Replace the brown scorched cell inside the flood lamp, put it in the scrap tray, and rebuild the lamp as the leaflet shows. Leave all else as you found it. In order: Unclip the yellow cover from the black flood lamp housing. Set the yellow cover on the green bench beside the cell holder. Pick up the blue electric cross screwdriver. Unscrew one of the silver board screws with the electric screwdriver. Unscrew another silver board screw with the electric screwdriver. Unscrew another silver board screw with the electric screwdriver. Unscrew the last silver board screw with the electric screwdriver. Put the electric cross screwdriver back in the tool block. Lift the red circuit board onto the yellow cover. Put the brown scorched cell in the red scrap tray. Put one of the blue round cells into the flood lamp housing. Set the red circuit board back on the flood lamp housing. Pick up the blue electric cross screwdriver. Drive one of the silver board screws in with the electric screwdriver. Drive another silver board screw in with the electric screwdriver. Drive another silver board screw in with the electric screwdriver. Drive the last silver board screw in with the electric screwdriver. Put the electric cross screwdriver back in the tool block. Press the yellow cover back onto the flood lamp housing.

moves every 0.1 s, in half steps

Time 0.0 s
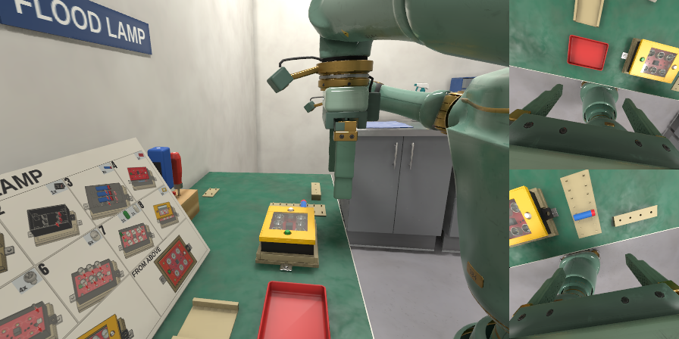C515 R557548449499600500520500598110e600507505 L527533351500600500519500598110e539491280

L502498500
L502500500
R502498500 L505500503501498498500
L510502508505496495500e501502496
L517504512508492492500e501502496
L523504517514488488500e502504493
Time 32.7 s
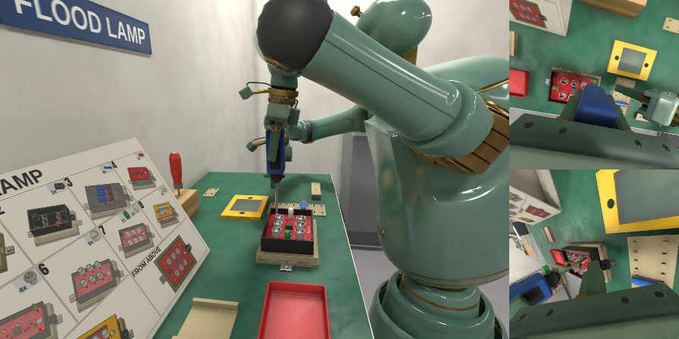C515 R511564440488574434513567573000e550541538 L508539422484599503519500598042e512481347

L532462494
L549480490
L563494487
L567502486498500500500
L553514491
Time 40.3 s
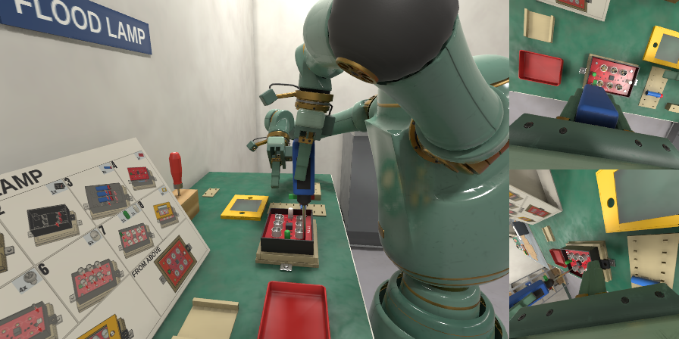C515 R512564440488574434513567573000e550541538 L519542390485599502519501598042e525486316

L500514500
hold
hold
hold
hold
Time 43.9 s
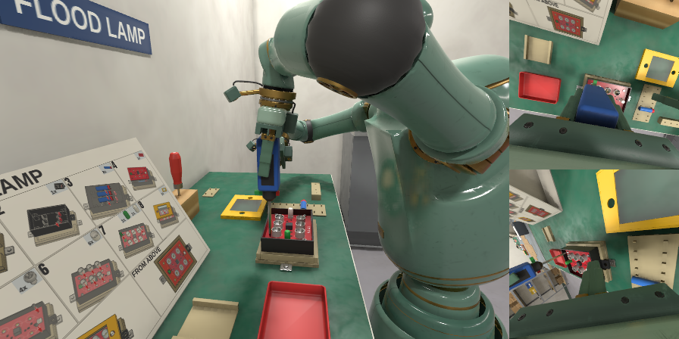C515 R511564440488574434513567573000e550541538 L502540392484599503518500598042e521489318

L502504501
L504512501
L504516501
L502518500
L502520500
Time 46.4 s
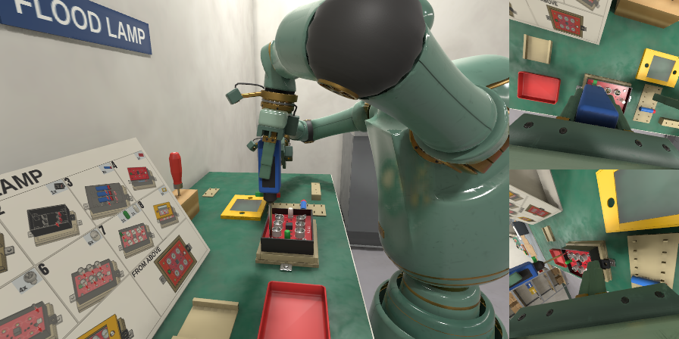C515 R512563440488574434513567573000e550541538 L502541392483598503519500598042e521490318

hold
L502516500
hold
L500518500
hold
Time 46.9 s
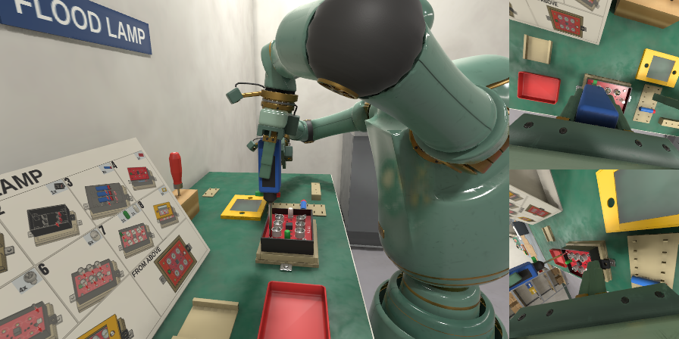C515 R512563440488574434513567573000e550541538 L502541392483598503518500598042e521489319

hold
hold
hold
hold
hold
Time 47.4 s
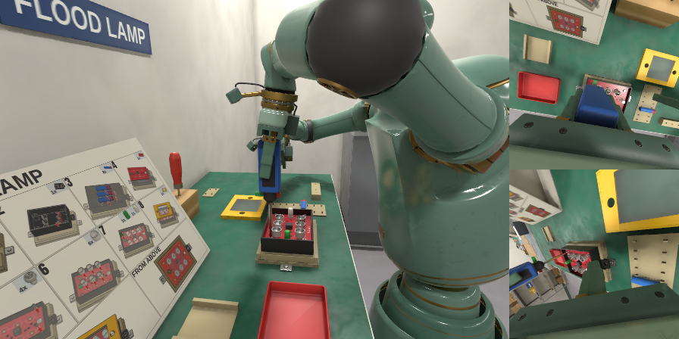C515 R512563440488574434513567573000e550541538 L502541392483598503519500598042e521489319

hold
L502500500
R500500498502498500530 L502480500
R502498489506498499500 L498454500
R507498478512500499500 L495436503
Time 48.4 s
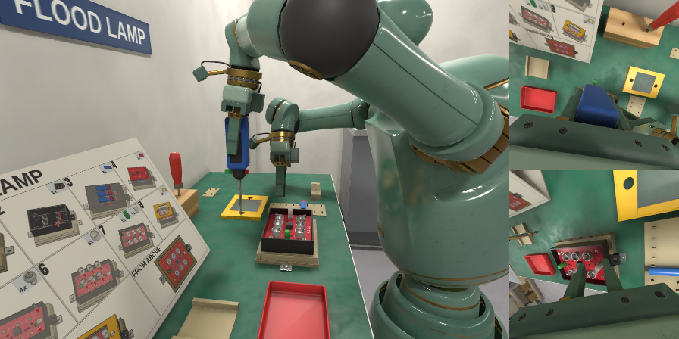C515 R514565423493592462515538591030e531529517 L484531401483598503518500598042e517485329

R514500439537500493500 L399500551501500506500
R513500437537500493500 L399500549501500506500
R514500439536500495500e474454379 L399500549501500506500
R513498445530500495500 L399498549502500508500
R512502458524500496500 L399498551
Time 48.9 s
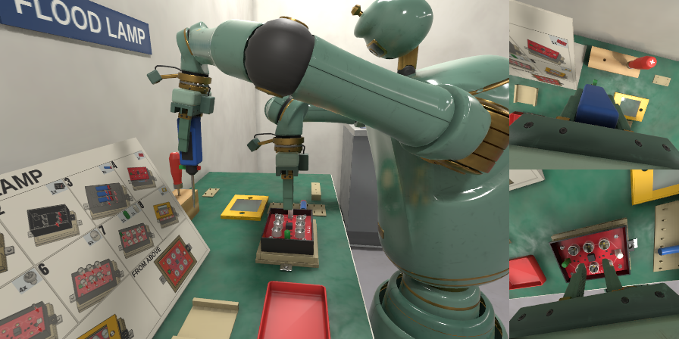C515 R517565408499600494517506598030e521515485 L456532415480598503518500598042e507489350

R508508473516498498500 L407500548501500506500
R503514487508498500500 L420500542501502506500
R503512495502500500500 L440498531501500506500
L462498522501500506500
L482498511
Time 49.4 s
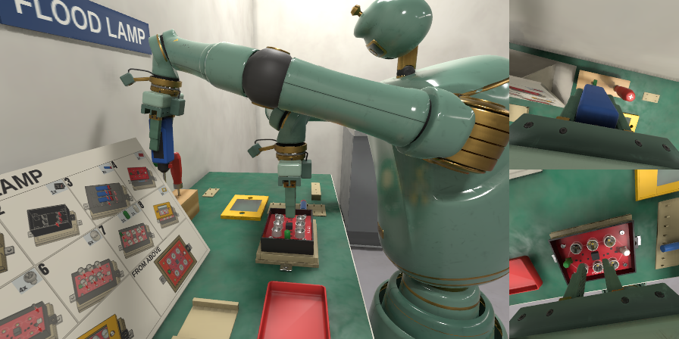C515 R518568405500600500517500599030e522513477 L439532423477597504519500598042e505495373

hold
hold
hold
R499510502 L502500500
R497520505 L502504500500500498500
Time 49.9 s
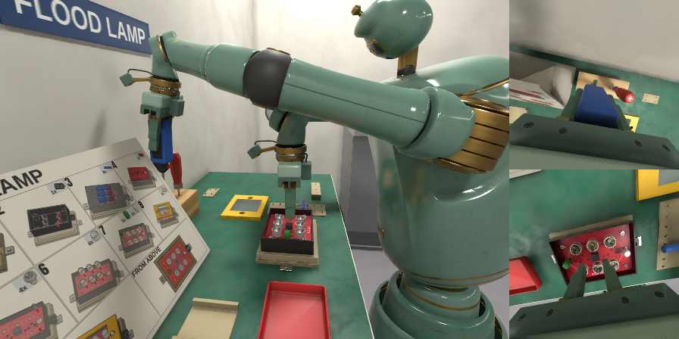C515 R518568405500600500517500599030e522514477 L439533423476597504519500598042e505495374

R496522507500502500500 L500512500
R498520507 L498518500500500498500
L498516500500500498500
L500510500500500498500
R502498500 L500502500
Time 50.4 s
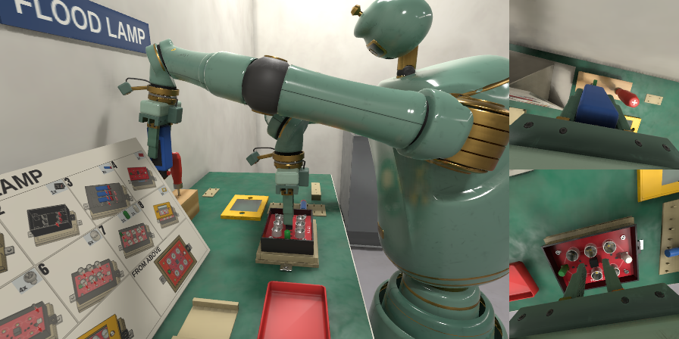C515 R517573406500600500518500598030e521516478 L438537423479598504519500598042e505498375

hold
L502498501
hold
R502502500 L502498500
R500512500 L500510498500500498500
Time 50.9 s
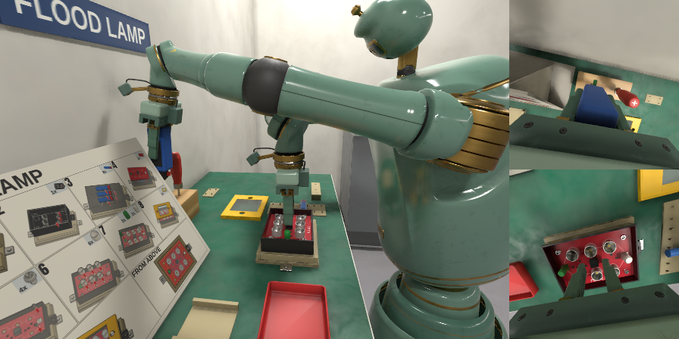C515 R517573406500600500518500598030e521517478 L438538423479598504519500598042e505498376

R500520500 L496528501501500496500
R502522500 L494546501501500496500
R502518500 L494552501499500496500
R502510500 L496542501499500496500
L498526500
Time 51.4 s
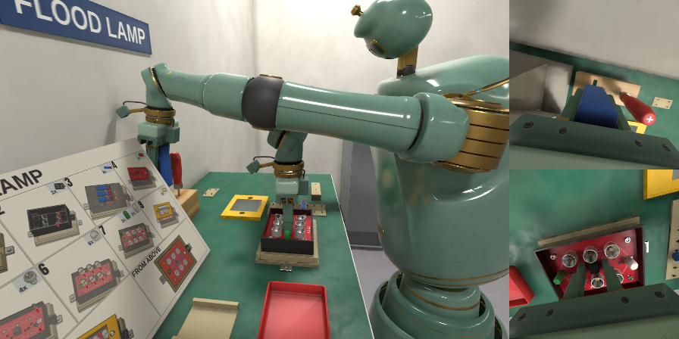C515 R517578406500600500518500598030e521519478 L436550424484599503519500598042e504504379

hold
L502500500
hold
hold
hold
R502498500500500500470 L500498500500500500522
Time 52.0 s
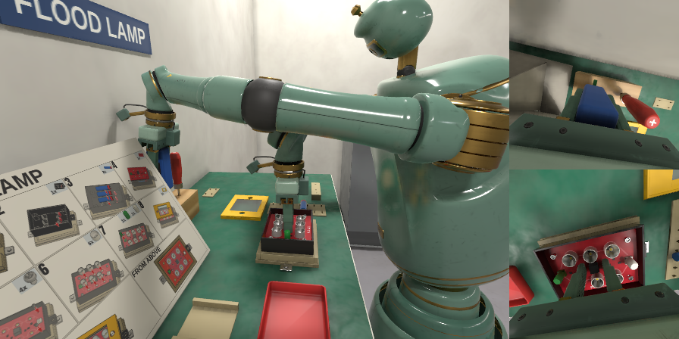C515 R517578406500600500518500598030e521519478 L437551424484599503519500598042e504505379

hold
hold
hold
L502498500
hold
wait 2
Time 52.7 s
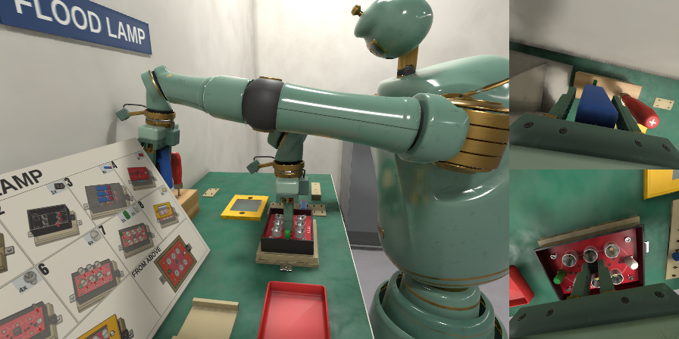C515 R517578406500600500518500598015e521519478 L436551424483599503519500598064e504505379

R500488502 L520498497
R500474500 L541496492
R501460498 L567494486
R502452500 L583494484
R502458501 L573496486
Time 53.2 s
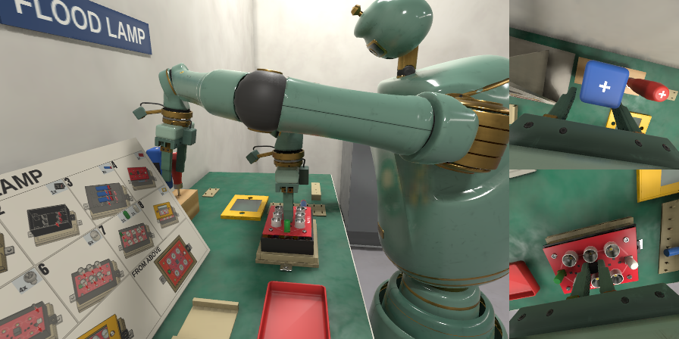C515 R517570406500600500518500598015e521514478 L449550421482598503519500598064e502503362

R502472500 L550496492
R500486500 L524498496
R500494500
hold
hold
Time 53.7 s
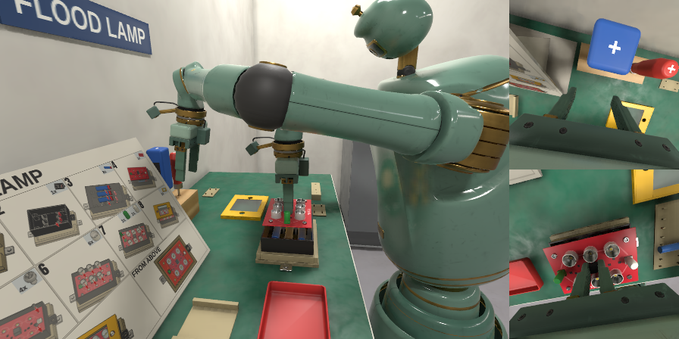C515 R517567406500600500518500598015e522512478 L455550420483598504519500598064e503501357

R495498514e499508513
R487498530
R474500554
R464500573 L502498501500500500460
R461498584 L510500498498506500460
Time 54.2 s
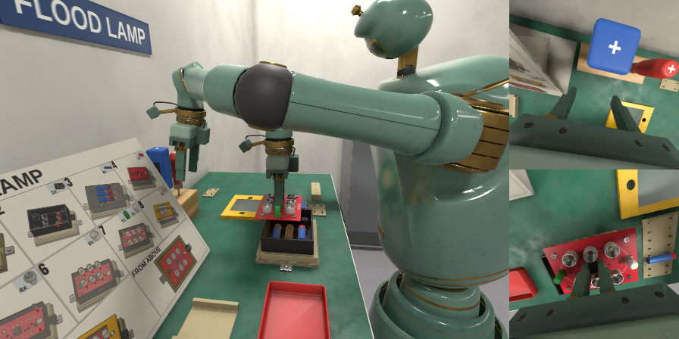C515 R511567417500600500518500598015e522512488 L455550420483599504519500598050e503501357

R458498589 L519502495498514499470
R456498591 L529506493498520499500e503498479
R454498591 L539508491498528499500
R454498591502502501500 L544510487496532499500
R456502589 L548512486495536497500
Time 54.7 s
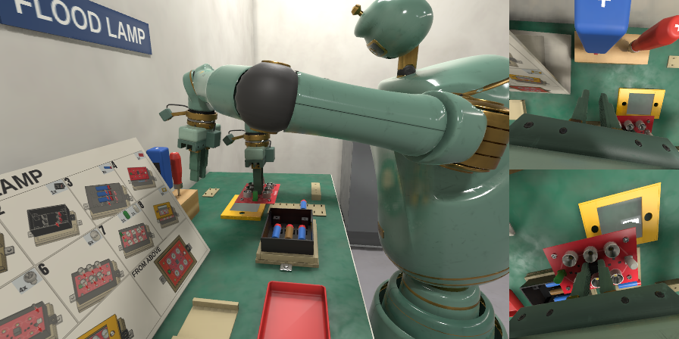C515 R500566439500600499518501598015e526510508 L462551419485599505536501593020e504502350

R460512582e518512549 L549510488495536497500
R466526572e516520541 L549510488497536497500
R476544553 L551512488497536497500
R484552535 L550510486495536497500
R492552516 L550510486495536497500
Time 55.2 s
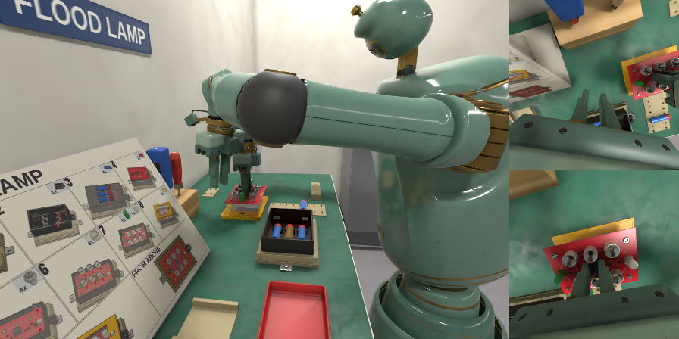C515 R490575458500600500519500598015e530516518 L476555415489599506568503573020e505505343

R498544507 L548512486495536497500
R502530501 L548512486495536497500
R502516500 L548510486495536497500
R502506500 L551512488495536497500
R502502500500500500515 L551512488497536497500
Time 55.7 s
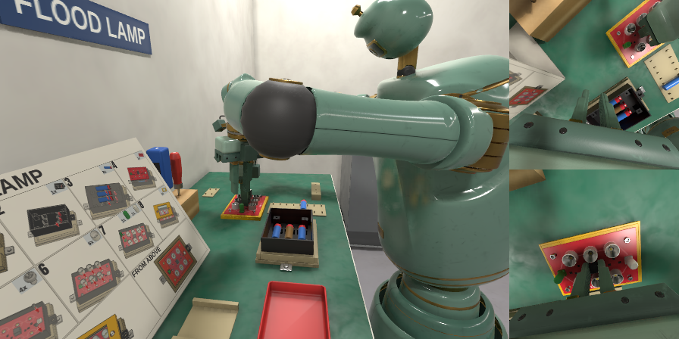C515 R490583459500600500519500598015e530520518 L489559412493600505589504546020e506508337

L548512486497536497500
L548512486495536497500
L550514486495536497500
L550516486495536497500
L551522488495536497500
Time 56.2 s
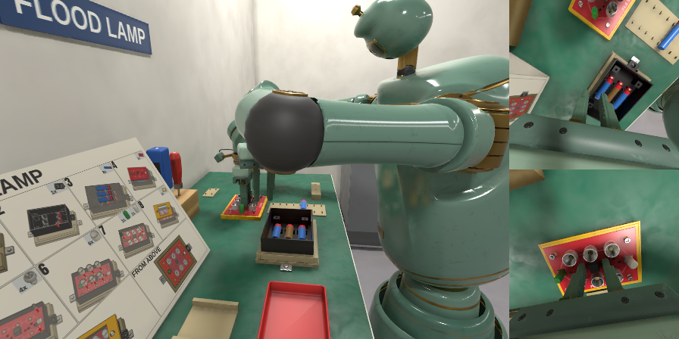C515 R490583459500600500519500598030e530520518 L501562408497600503599503517020e507511334

L551528488495536497500
L549532488497532497500
L545532489497528497500
L533526492498520499500
L522518497498514500500
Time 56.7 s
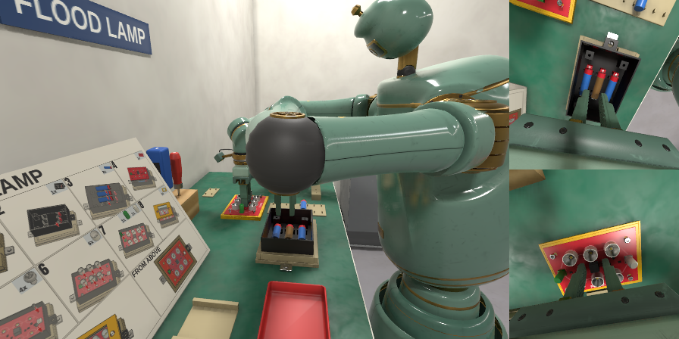C515 R490583459500600500519500598030e530520518 L514570405500600501599501485020e507517333

L512508499
hold
hold
hold
R500482500
R501464498
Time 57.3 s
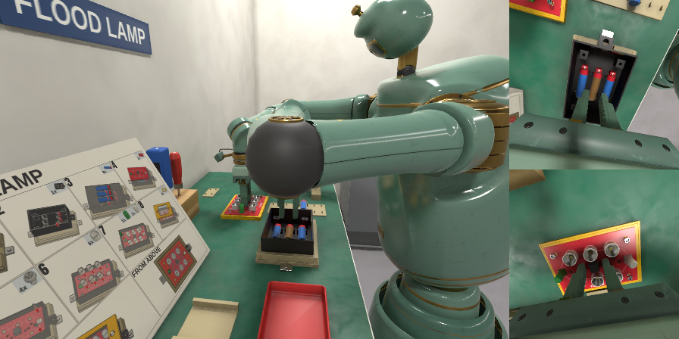C515 R490582459500600500519500598030e530519518 L516572405500600500598500482020e507518333

R503440497
R507426494496500501500
R519436483490500502500
R534458469482500502500
R549478455472500505500
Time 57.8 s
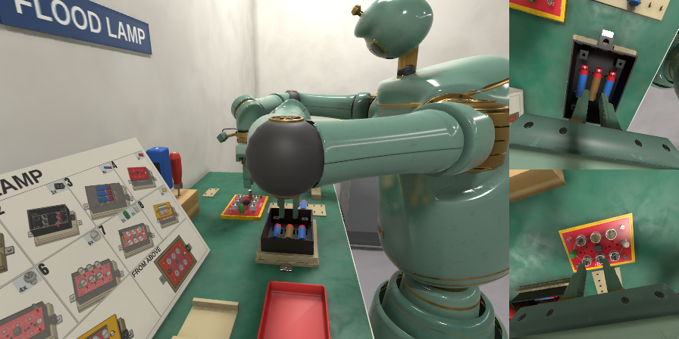C515 R494567455498600493518507598030e532512521 L516572405500600500598500482020e507518333

R559490445466500506470
R564496441465500507500e520556530
R565496439464500505500e521562528
R568496440464498505500
R566498441465498507500
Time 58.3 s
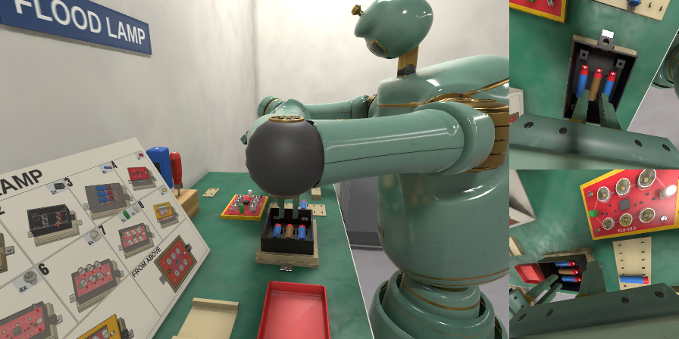C515 R511565440493592462516539591000e537526528 L516572405500600500598500482020e507518333

R558502449466500506500
R545506458472500503500
R527512475480500503500
R514518488488500501500
R505514497
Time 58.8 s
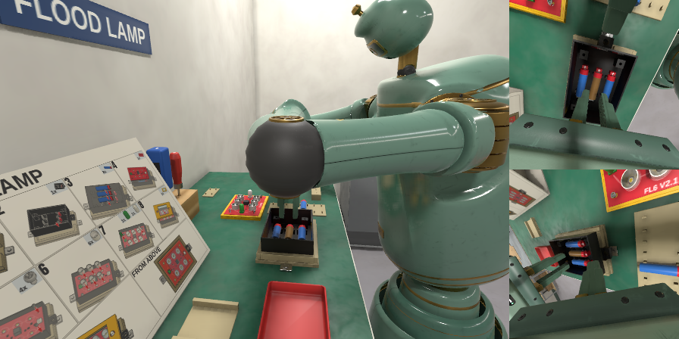C515 R521567431490582444515557581000e542537531 L516572405500600500598500482020e507518333

R502506500498500500500
hold
R502498500
R501500498 L502504500
R501510487500498500500 L502520501500500498500
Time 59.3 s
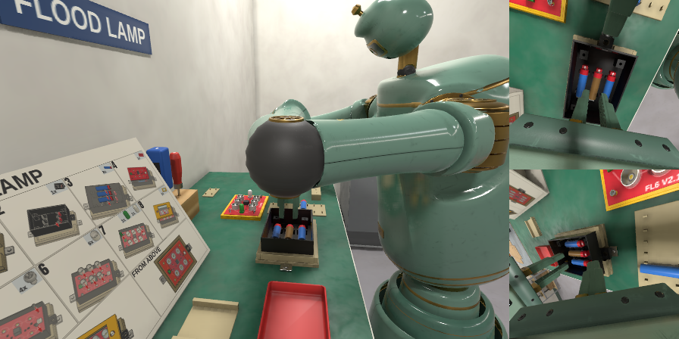C515 R521568430490581442515559580000e542538531 L516572405499600500598501482020e507518333

R500522475 L503536503e499536504
R500526473 L503546503
R499526478 L502546501500502500500
R500522484 L502538500
R499518488 L500528500
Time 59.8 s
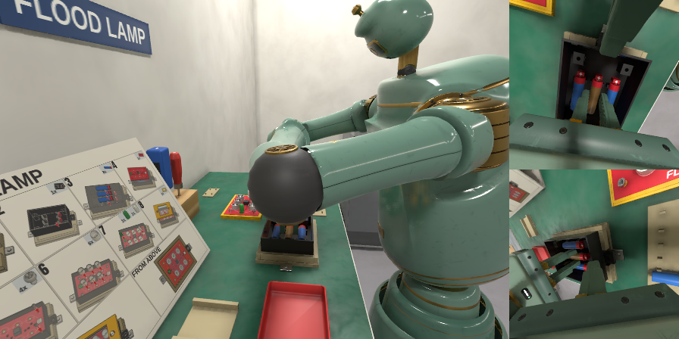C515 R521573425489581442514559579000e540542527 L516583406501600499598499481020e507527334

R499520488 L500516498
L500506498
hold
L498500499502500500480
hold
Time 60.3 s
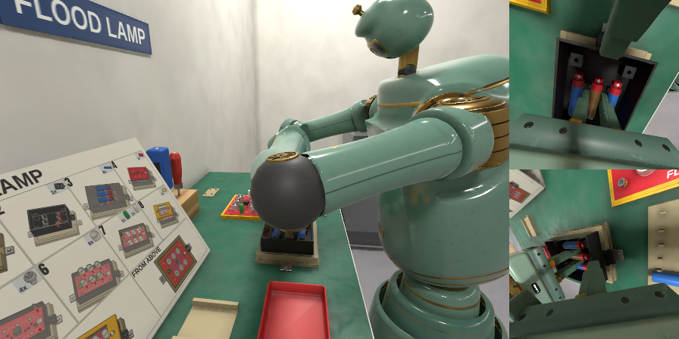C515 R521573425489580442514559579000e540542527 L516585406501600500598499481017e507529334

hold
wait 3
L499494496
L499488496
L499480496
L499474496
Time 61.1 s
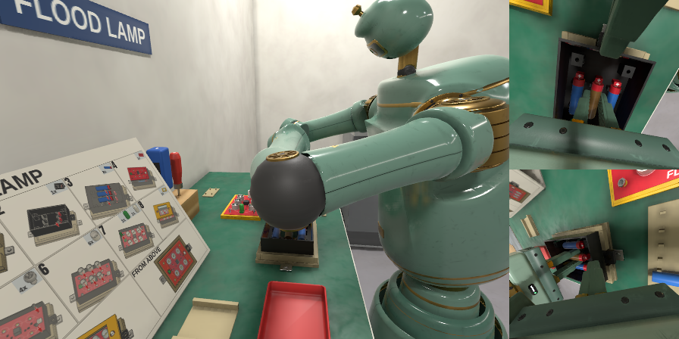C515 R521574425489580442514559579000e540542527 L516584406501600500598499481017e507528333

L499460496
R499518488 L499450496
R501506496 L498442490
R501492506 L497442480
R504472517 L498460457
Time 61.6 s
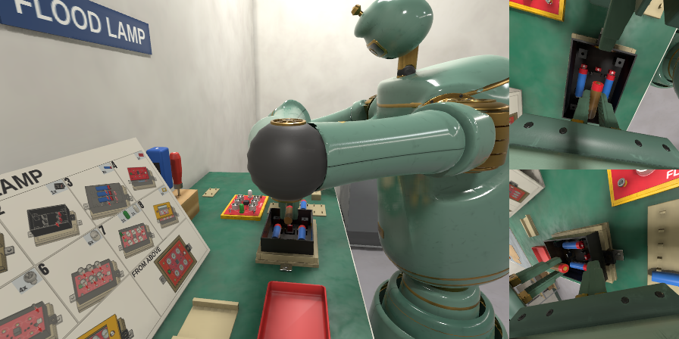C515 R521573426490581442514559580000e540541527 L516570403501600501598500482017e508517331

R507456527 L498482433
R507466521501504498500 L497498410e552512411
R502480510501510498500 L494504399498500500500
R502492508504518493500 L492506393
R505498513508524490532 L494506392
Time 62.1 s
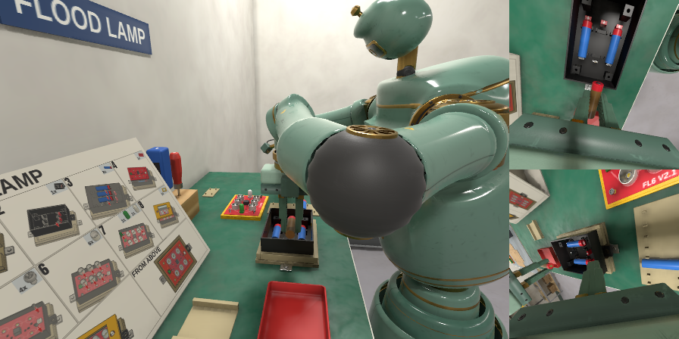C515 R522566430488582443519558579000e541537530 L514568383500600501598500482017e523518308

R508500515509530487500 L494504390
R508502517509532487500 L494506390
R508502517509532487500 L493506395
R508502517509534487500 L494508401
R508500517509534487500 L495520421
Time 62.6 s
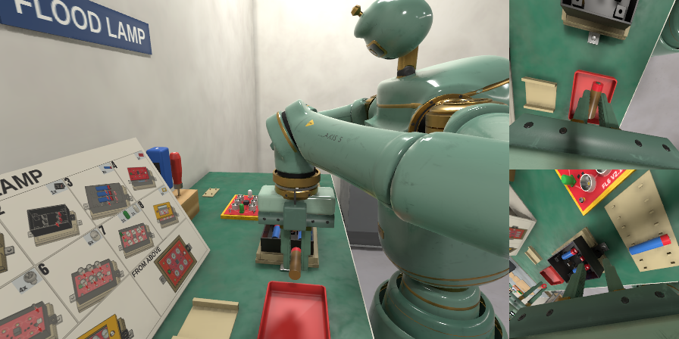C515 R524567435483588456551547573032e539534530 L513570351501600500598499481017e551519290

R511500518509532487500 L495534446
R509502518509532487500 L497536472500500502500
R508502517509532487500 L500528490
R510500516509532487500 L501516498
R511500518509532487500
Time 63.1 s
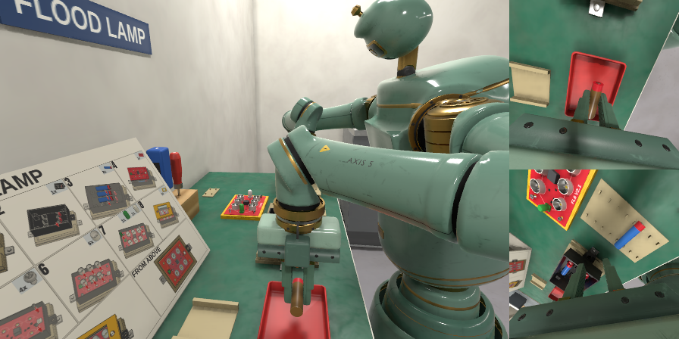C515 R526567440482593469576534556032e537531527 L512578344500600501598500481017e558519287

R511500518509532487500
R510500516509534487500e491498488
R510500516509534487500
R511502518509532487500
R511502518509532487500
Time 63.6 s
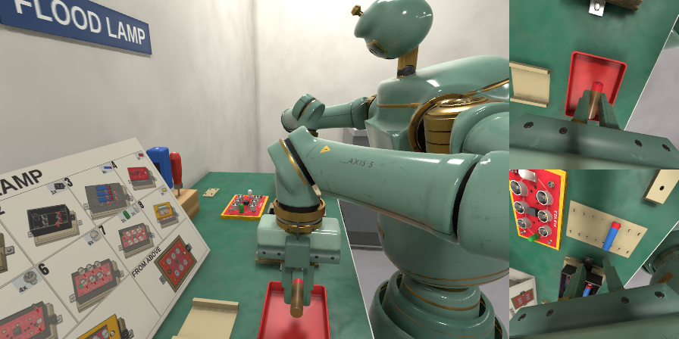C515 R528567445485597482593520531032e535529525 L512578344500600501598500481017e558519287

R512500516509532487500
R512500516509532487500
R513504518509532487500
R513508518509532487500
R512510516509532487500
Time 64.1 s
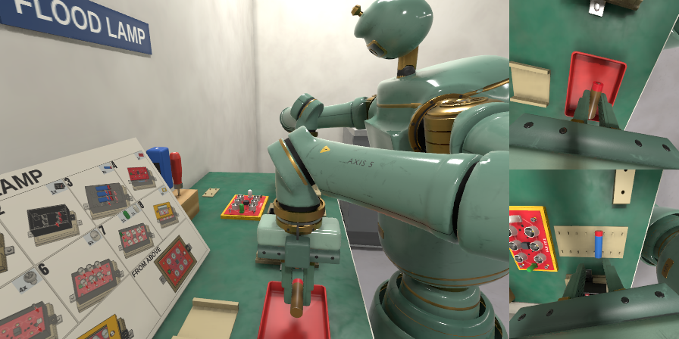C515 R531568449493600494600507502032e534528523 L512578344500600501598500481017e558519287

R510514514507530488500
R509520512508524490500
R506524509505514495500
R503522503501506498500
R502514501
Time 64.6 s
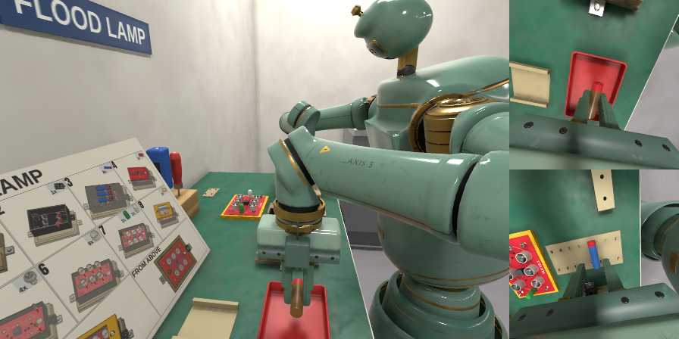C515 R533574452500600499599500484032e534531523 L512578344500600501598500481017e558519287

hold
hold
hold
R502512501502502501500 L500512500498498500500
R503528503 L500524500
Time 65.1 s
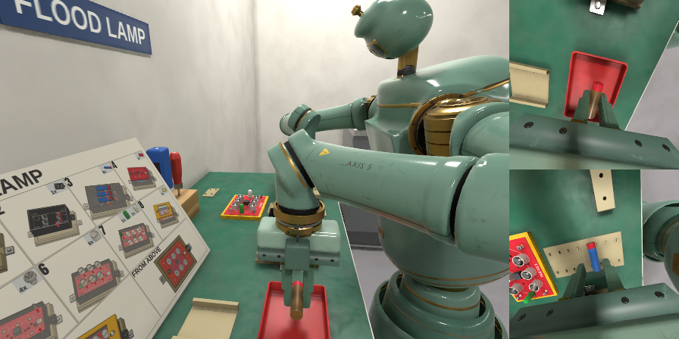C515 R533576452500600500599500483032e535532523 L512580344500600500598500482017e558519287

R503542505500502500500 L500534500500498500500
R503548505500502500500e514536505 L500538500500498500500
R503538503 L500530500
R500524500 L502518500
L502508501
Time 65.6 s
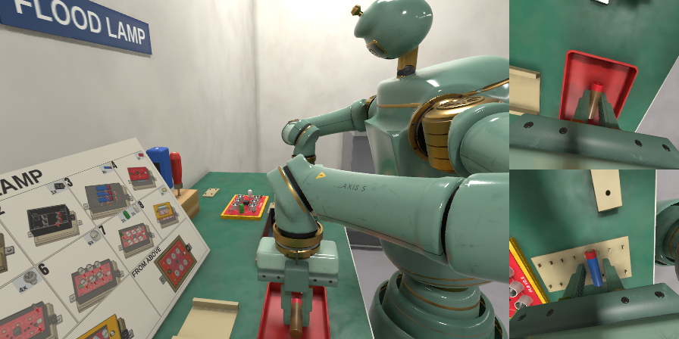C515 R533586453500600500598500482032e537539524 L512587344500600500599500483017e557521288

R502502500
hold
hold
R502498500500500500468 L502498500500500500513
hold
hold
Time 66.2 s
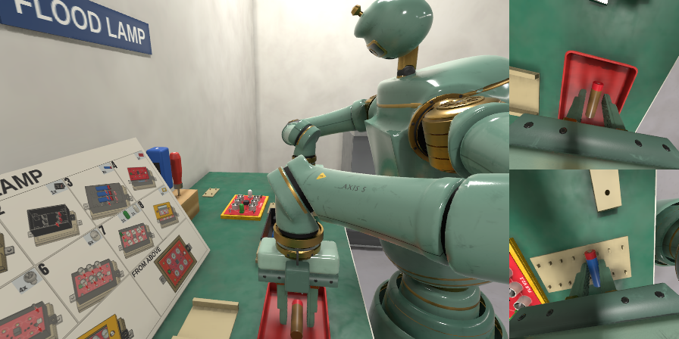C515 R533586453500600500598500482017e537539524 L512588344500600500599500483030e557521288

R500500500 L500500500
hold
hold
hold
R500482500 L502482500
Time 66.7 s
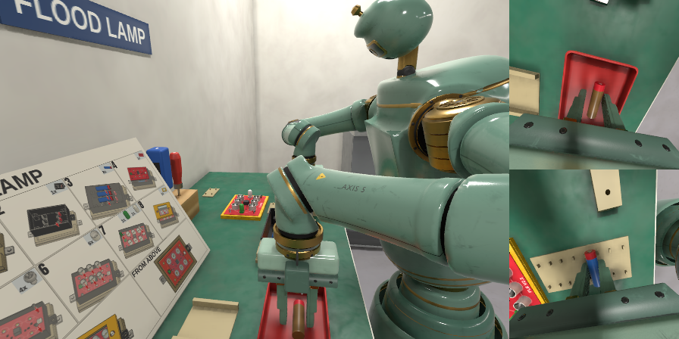C515 R533586453500600500598500482017e537539524 L512588344500600500599500483030e556521288

R500462500 L502462500
R501436498 L502440500
R500420492 L500428500
R494428475 L502440500
R485450456 L502460500
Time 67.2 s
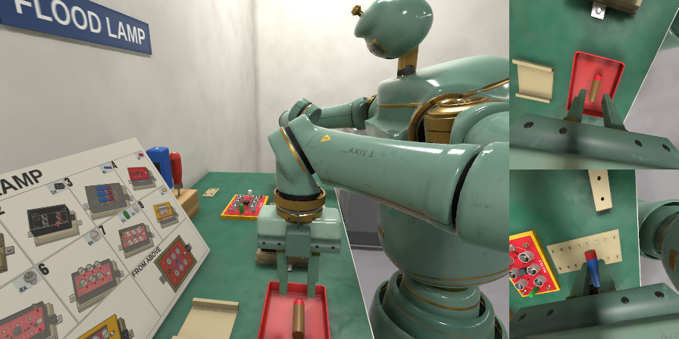C515 R533570451500600501598501482017e533529521 L512573344500600500599500483030e558518287

R477474431 L500480500
R470492413e462500412
R468500401
R467504397
R467504397
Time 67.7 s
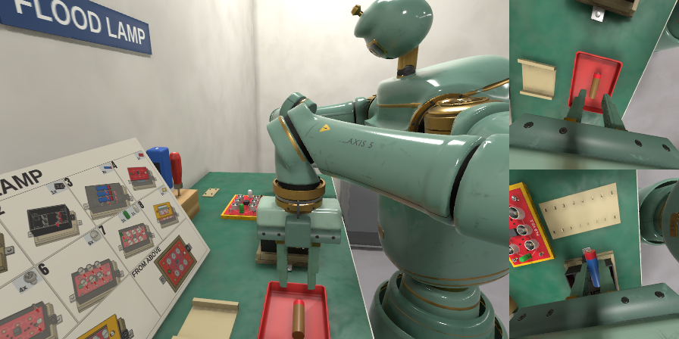C515 R525567427500600501598500482017e523526497 L512571344500600500599500483030e557518287

R468504401
R471502414
R477504431e498504435
R485508456
R492512477
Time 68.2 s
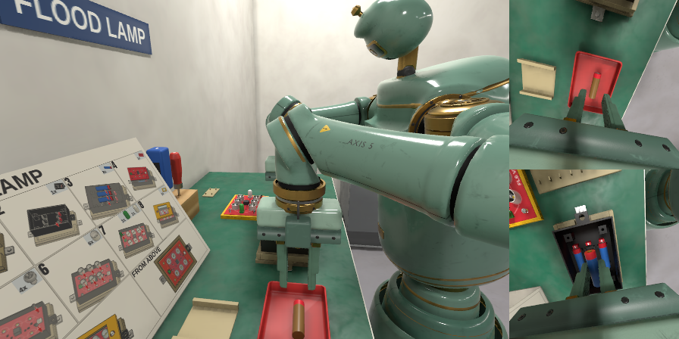C515 R518568407500600501598500482017e522525477 L512571344500600500599500483030e557518287

R496508493
R500502498
hold
hold
R499512502
R497526505
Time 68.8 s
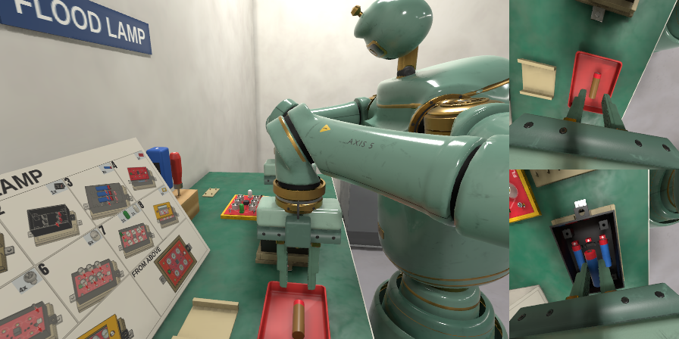C515 R517571406500600501598500482017e522527476 L512571344500600500599500483030e557518287

R499538502
R499546502498500500500
R500538502
R500526502
R502520500
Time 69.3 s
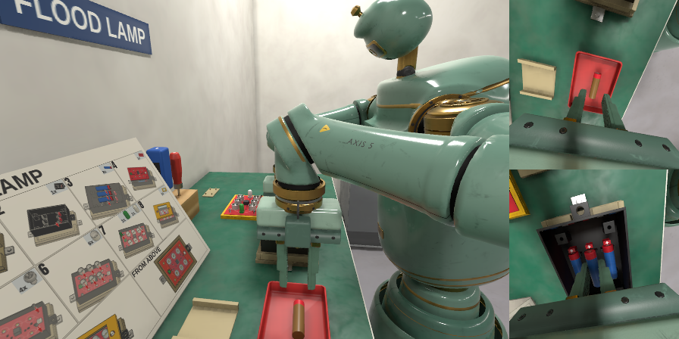C515 R517581406500600500598500482017e523533478 L512571344500600500599500483030e557518287

R502518500
R500516500
R500520500
hold
hold
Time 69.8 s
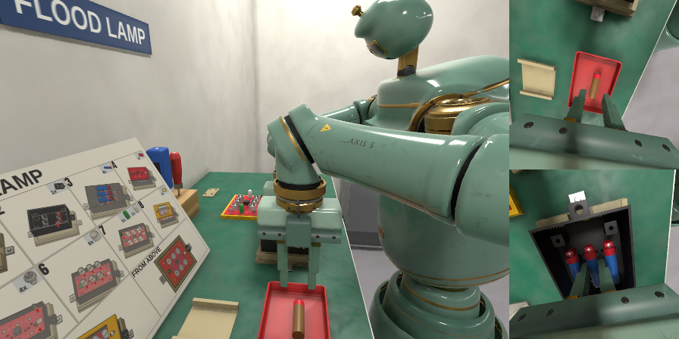C515 R517583406500600500598500482017e523535478 L512571344500600500599500483030e557518287

R502504500
R502498500500500500510
R502496500500500500503
R500494500 L500498502500500500534
R500480500 L493494512500494502500
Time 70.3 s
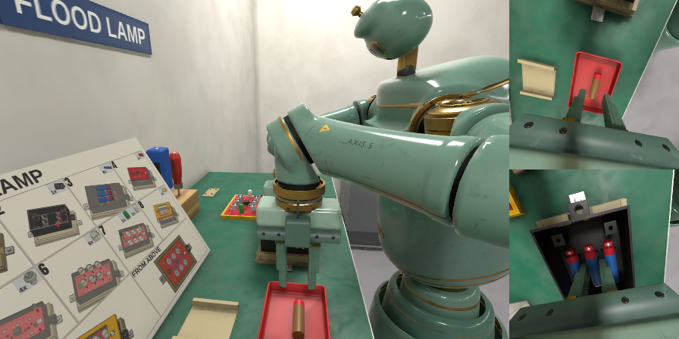C515 R517583406500600500598500482020e523534478 L512571344500600500599500483031e557518287

R500464500 L482490527502486501500
R500444502500498500500e496470499 L471484542502478501500
R498434507500494500500e497464503 L465482552502472501500
R492448518500486500500 L459480561502468501500
R485472530500476500500 L455478567504466501500e422492544
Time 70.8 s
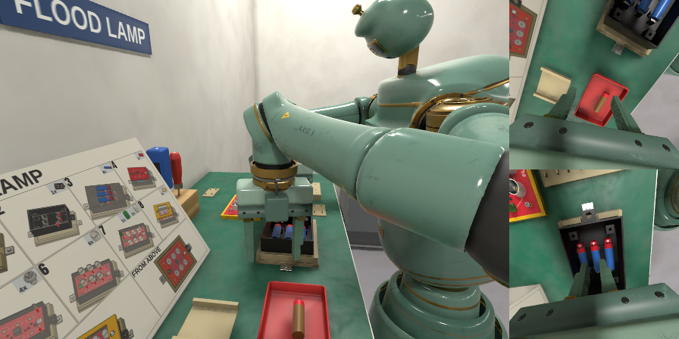C515 R515569409499600500599500490020e522526479 L502566358499600502600501508064e542519293

R479488542500468500500 L451476570505464503500
R476494547500464500510 L451474570505464503500
R478498546500464500500 L453474569505464503500
R478498546500464500500 L453476569505464503500
R477498549500462500500 L453476569503464503500
